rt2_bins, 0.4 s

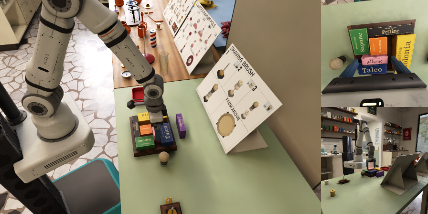R 394 -225 841, 1 0 -100, 40 92 0, 96. Base. Camera 79 -739 1565, 39 59 -71, 83 -56 -1

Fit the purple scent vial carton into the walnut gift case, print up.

0 128 128 145 128 128 128 33 128 128 128
